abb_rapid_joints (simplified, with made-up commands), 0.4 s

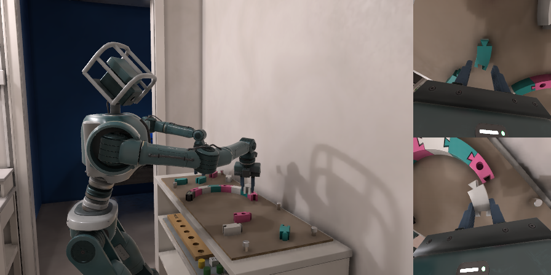R joints 80 1 -78 52 -101 81 -17, 584 46 83, 9 21 -97, 92 -40 0, 32. L joints 95 76 -104 103 89 -81 -111, 416 411 69, 0 0 -100, 68 -74 0, 44. Torso joints 398. Base. Camera 192 -1317 512, 15 98 -14, 99 -15 0
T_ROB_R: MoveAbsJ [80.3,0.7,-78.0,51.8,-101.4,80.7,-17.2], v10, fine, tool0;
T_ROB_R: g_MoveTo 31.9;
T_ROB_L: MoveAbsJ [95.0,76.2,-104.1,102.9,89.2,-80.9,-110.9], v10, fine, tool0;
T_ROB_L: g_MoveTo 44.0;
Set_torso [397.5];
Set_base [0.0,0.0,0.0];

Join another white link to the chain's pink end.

T_ROB_R: MoveAbsJ [80.1,-2.5,-77.8,43.0,-100.9,79.3,-22.8], v100, fine, tool0;
T_ROB_R: g_MoveTo 21.6;
T_ROB_L: MoveAbsJ [94.9,76.1,-104.2,102.8,89.1,-80.7,-110.8], v10, fine, tool0;
Set_base [0.0,0.1,0.0];
